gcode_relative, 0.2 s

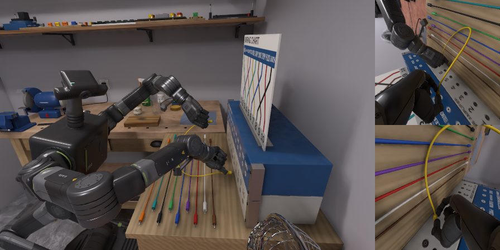R 695 -70 35, 81 -13 -58, -7 95 -31, 0, tips 18 37 105, 21 58 109, 6 45 62, -10 43 56, -22 42 51. L 622 86 175, 76 32 -56, -17 94 30, 1, tips 17 -35 106, 18 -57 109, 6 -45 62, -10 -43 55, -22 -42 50. Base. Camera 612 -694 513, -9 91 -41, 100 8 -4

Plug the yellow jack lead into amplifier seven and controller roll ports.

T1 G91 G1 X-0.8 Y0.6 Z-1.1
T1 M100 (thumb) -0.5 -6.0 4.1
T1 M100 (index) -0.8 5.7 3.5
T2 G91 G1 X0.0 Y0.0 Z0.0 A0.0 B0.0 C0.0 S0.0
